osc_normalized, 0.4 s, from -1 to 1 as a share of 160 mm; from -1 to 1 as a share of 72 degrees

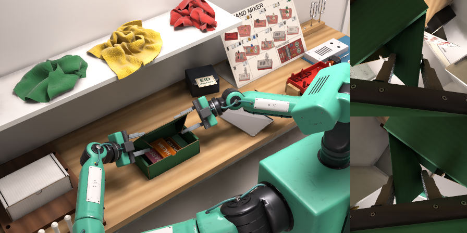R 626 114 114, 22 94 -26, -70 -4 -71, 46. L 616 269 117, 20 -91 -37, 70 -13 70, 46. Base. Camera -438 686 1211, 67 -35 -66, -51 -86 -6

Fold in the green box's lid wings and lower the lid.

[-0.006, -0.003, -0.009, -0.002, -0.016, 0.000, 0.17, 0.004, 0.005, -0.009, 0.004, -0.010, -0.002, 0.16, 0.000, 0.000, 0.000]
